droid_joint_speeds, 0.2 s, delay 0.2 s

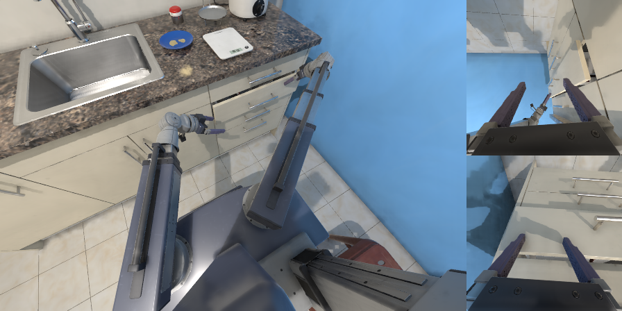R joints 56 139 139 30 -70 -59, 571 -735 89, 58 -2 -81, 4 100 0, 80. L joints -25 4 16 44 -64 -66, 463 -187 131, 13 -75 -64, 99 17 0, 80. Torso joints 416. Camera 15 -32 725, 40 -22 -89, -48 -88 0

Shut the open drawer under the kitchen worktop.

[-0.06, 0.015, 0.015, -0.02, 0.03, 0.06, 0.00, 0.00, 0.000, 0.000, 0.00, 0.00, 0.00, 0.00, 0.000]
